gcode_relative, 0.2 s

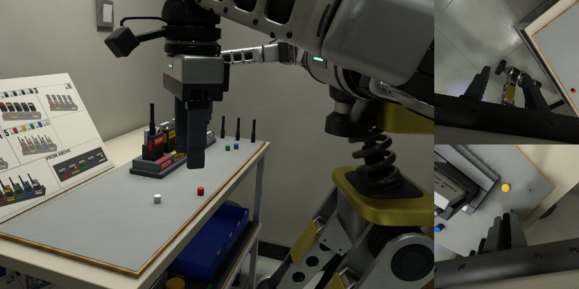R 362 -569 892, 0 0 -100, 55 -84 0, 14. L 350 335 1039, 0 0 -100, 33 -94 0, 54. Base. Camera 312 781 1180, 0 -96 -28, -100 -2 4

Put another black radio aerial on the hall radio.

T1 G91 G1 X7.2 Y25.4 Z40.1 A-0.1 B-0.1 C12.6 S0.0
